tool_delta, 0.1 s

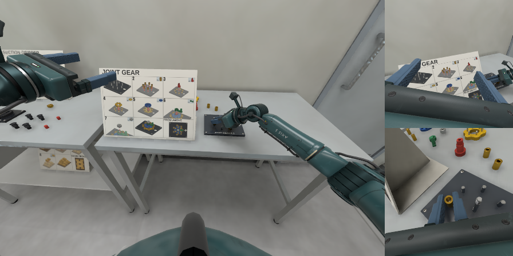R 110 399 537, -58 59 56, 69 -1 72, 17. L -254 105 369, 38 7 92, 88 27 -39, 110. Base. Camera 1296, 0 64 77, 100 0 0

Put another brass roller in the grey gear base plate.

R489500508500500500483 L500500500
